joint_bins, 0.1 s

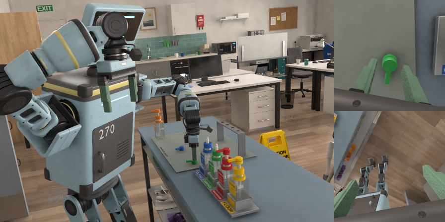R joints 146 50 -96 101 -55 112 -124, 361 -269 1335, 0 0 -100, 0 -100 0, 110. L joints 88 80 -106 132 -111 71 -100, 279 355 899, -1 0 -100, 41 -91 0, 42. Torso joints 504. Base. Camera 886 -922 1515, -49 84 -25, 87 48 -9

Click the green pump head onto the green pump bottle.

128 128 128 128 128 128 128 255 124 126 127 125 125 125 134 97 128 128 128 128
